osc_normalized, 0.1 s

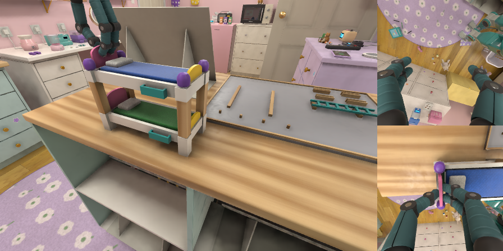R 583 -214 990, -4 -3 -100, -94 -35 5, 1, tips 0 -8 145, 12 10 146, -12 9 147. L 300 389 1097, 0 0 -100, -76 -65 0, 112, tips 0 66 145, 12 -64 147, -12 -64 147. Base. Head -46 35. Camera 170 -63 1058, 57 -59 -57, -72 -70 0

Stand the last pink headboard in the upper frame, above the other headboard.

[0.000, 0.000, 0.000, 0.000, 0.000, 0.000, 1.00, 0.000, -0.041, 0.025, 0.000, 0.032, 0.014, 0.000, 0.028, 0.014, 0.000, 0.000, 0.000, 0.000, 0.000, 0.000, -0.79, 0.000, 0.000, 0.000, 0.000, 0.000, 0.000, 0.000, 0.000, 0.000, 0.000, 0.000, 0.000, 0.000, 0.000]
